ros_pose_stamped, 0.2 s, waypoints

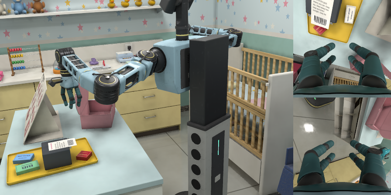R 394 -298 1079, 18 47 -86, 29 81 50, 37, tips 19 -27 131, 19 27 131, -19 27 131, -19 -27 131. L 290 498 1038, 0 -1 -100, 100 -9 0, 33, tips 19 25 131, 19 -24 131, -19 -25 131, -19 24 131. Base. Camera -877 1114 1481, 69 -64 -32, -69 -72 -5
right_pose: {position: {x: 0.3941, y: -0.2982, z: 1.0793}, orientation: {x: 0.165, y: 0.951, z: 0.256, w: 0.050}}
right_gripper: {position: 0.0375}
right_thumb: {thumb_x: 0.0186, thumb_y: -0.0268, thumb_z: 0.1313}
right_index: {index_x: 0.0186, index_y: 0.0269, index_z: 0.1314}
right_middle: {middle_x: -0.0186, middle_y: 0.0267, middle_z: 0.1310}
right_ring: {ring_x: -0.0186, ring_y: -0.0267, ring_z: 0.1309}
left_pose: {position: {x: 0.2901, y: 0.4975, z: 1.0377}, orientation: {x: 0.738, y: 0.675, z: -0.002, w: 0.002}}
left_gripper: {position: 0.0327}
left_thumb: {thumb_x: 0.0188, thumb_y: 0.0247, thumb_z: 0.1314}
left_index: {index_x: 0.0186, index_y: -0.0242, index_z: 0.1309}
left_middle: {middle_x: -0.0186, middle_y: -0.0248, middle_z: 0.1311}
left_ring: {ring_x: -0.0186, ring_y: 0.0244, ring_z: 0.1309}
base: {forward: 0.0000, left: 0.0000, turn_left: 0.000}

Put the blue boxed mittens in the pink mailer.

right_pose: {position: {x: 0.3950, y: -0.2990, z: 1.0787}, orientation: {x: 0.165, y: 0.951, z: 0.256, w: 0.049}}
right_gripper: {position: 0.0371}
right_thumb: {thumb_x: 0.0184, thumb_y: -0.0267, thumb_z: 0.1310}
right_index: {index_x: 0.0186, index_y: 0.0272, index_z: 0.1312}
right_middle: {middle_x: -0.0186, middle_y: 0.0268, middle_z: 0.1311}
right_ring: {ring_x: -0.0186, ring_y: -0.0266, ring_z: 0.1317}
left_pose: {position: {x: 0.2909, y: 0.4967, z: 1.0378}, orientation: {x: 0.738, y: 0.675, z: -0.001, w: 0.002}}
left_gripper: {position: 0.0325}
left_thumb: {thumb_x: 0.0188, thumb_y: 0.0246, thumb_z: 0.1314}
left_index: {index_x: 0.0186, index_y: -0.0242, index_z: 0.1310}
left_middle: {middle_x: -0.0186, middle_y: -0.0247, middle_z: 0.1311}
left_ring: {ring_x: -0.0186, ring_y: 0.0244, ring_z: 0.1308}
base: {forward: -0.0059, left: 0.0183, turn_left: -0.050}
